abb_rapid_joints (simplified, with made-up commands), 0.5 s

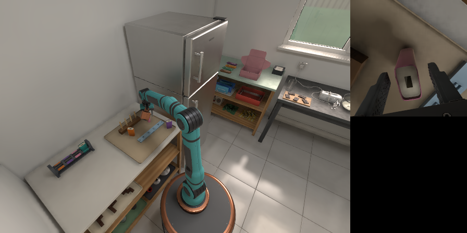R joints 2 6 103 0 71 -155, 704 -17 870, 0 0 -100, -45 -89 0, 57. Base. Camera -299 444 1835, 59 -45 -67, -60 -80 0
MoveAbsJ [1.6,5.8,102.7,0.1,71.2,-154.7], v10, fine, tool0;
g_MoveTo 56.7;
Set_base [0.0,0.0,0.0];

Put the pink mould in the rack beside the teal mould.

MoveAbsJ [1.6,5.8,102.6,0.1,71.3,-154.8], v10, fine, tool0;
g_MoveTo 23.7;
Set_base [-0.1,-0.2,0.0];
